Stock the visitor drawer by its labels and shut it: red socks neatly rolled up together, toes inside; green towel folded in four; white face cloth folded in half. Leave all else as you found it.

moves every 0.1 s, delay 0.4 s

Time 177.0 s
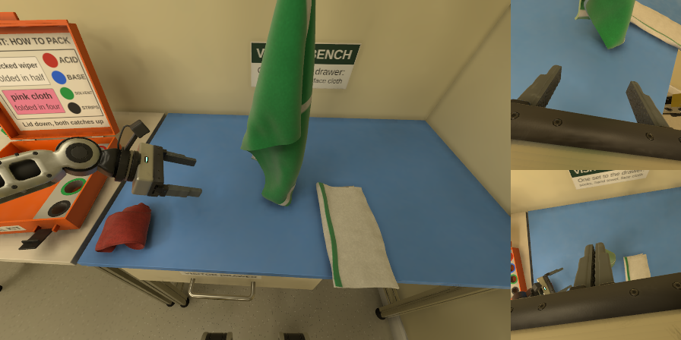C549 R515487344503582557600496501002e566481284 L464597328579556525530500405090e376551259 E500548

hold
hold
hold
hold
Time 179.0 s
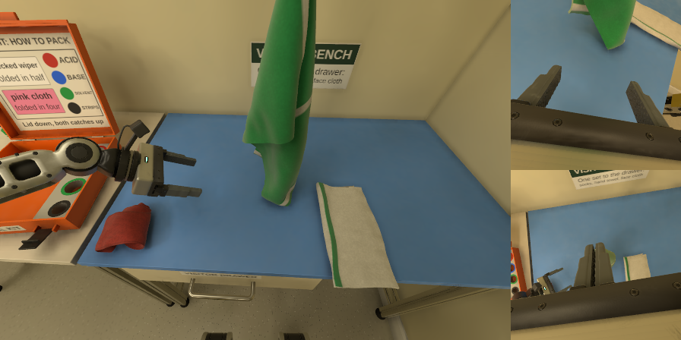C549 R515487344503582557600496501002e566481284 L464597328579556525530500405090e376551259 E500548

hold
hold
hold
hold
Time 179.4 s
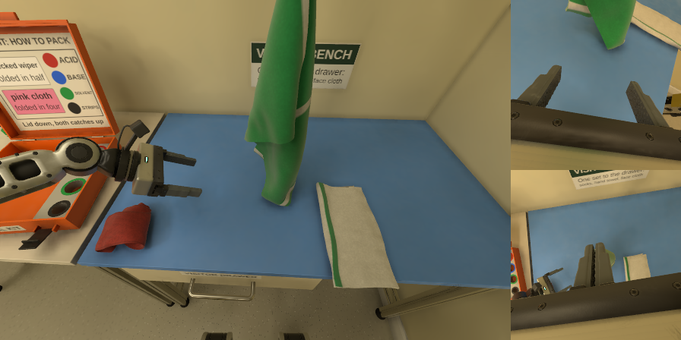C549 R515487344503582557600496501002e566481284 L464597328579556525530500405090e376551259 E500548

hold
hold
hold
hold
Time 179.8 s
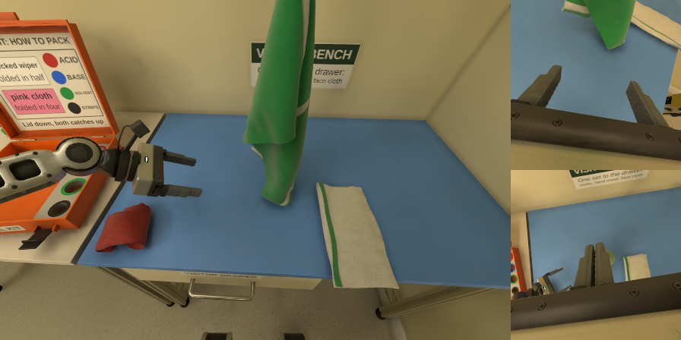C549 R515487344503582557600496501002e566481284 L464597328579556525530500405090e376551259 E500548

hold
hold
hold
hold
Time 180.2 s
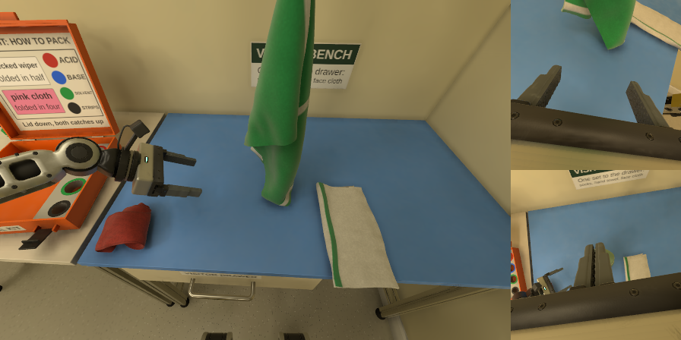C549 R515487344503582557600496501002e566481284 L464597328579556525530500405090e376551259 E500548

hold
hold
hold
hold
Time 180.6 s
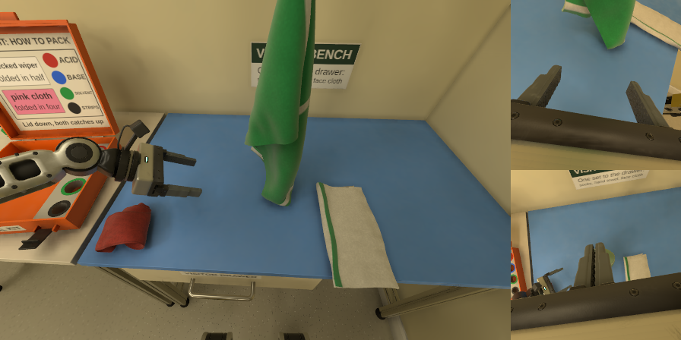C549 R515487344503582557600496501002e566481284 L464597328579556525530500405090e376551259 E500548

hold
hold
hold
hold
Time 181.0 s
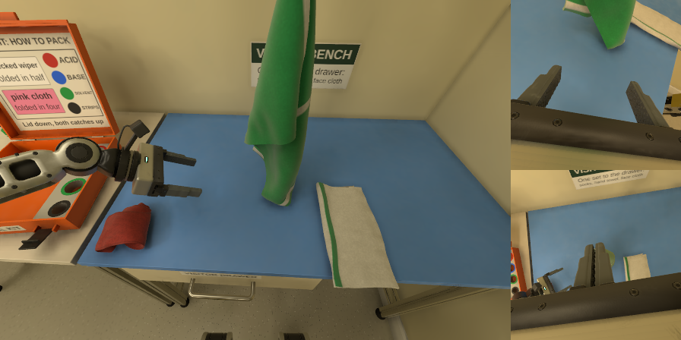C549 R515487344503582557600496501002e566481284 L464597328579556525530500405090e376551259 E500548

hold
hold
hold
hold
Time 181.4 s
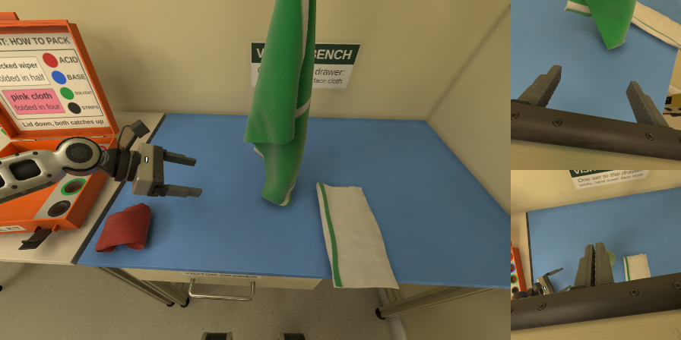C549 R515487344503582557600496501002e566481284 L464597328579556525530500405090e376551259 E500548

hold
hold
hold
hold
hold
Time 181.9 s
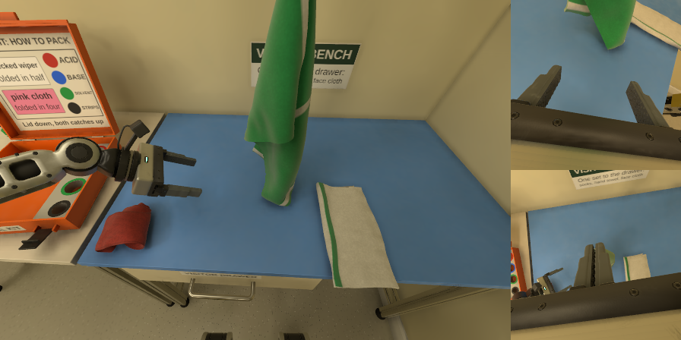C549 R515487344503582557600496501002e566481284 L464597328579556525530500405090e376551259 E500548

hold
hold
hold
hold
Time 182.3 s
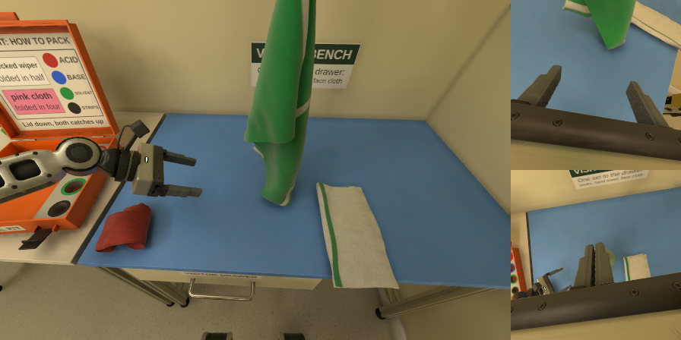C549 R515487344503582557600496501002e566481284 L464597328579556525530500405090e376551259 E500548

hold
hold
hold
hold
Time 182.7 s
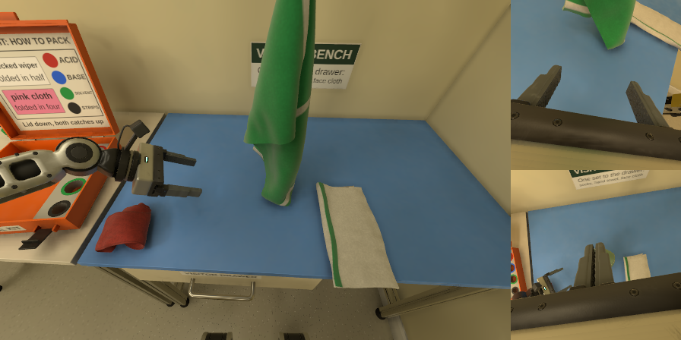C549 R515487344503582557600496501002e566481284 L464597328579556525530500405090e376551259 E500548

hold
hold
hold
hold
